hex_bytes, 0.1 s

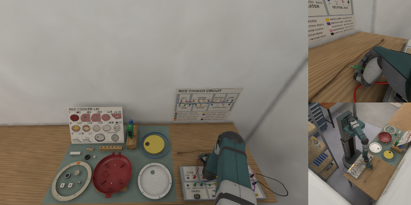R 365 1011 538, -29 72 63, 91 0 41, 0, tips 18 35 107, 18 56 109, 7 45 64. Base. Camera 1015, 0 66 75, 100 0 0

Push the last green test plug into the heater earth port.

8AC7FD73E800800800FFF800800800800800800800800800800800800
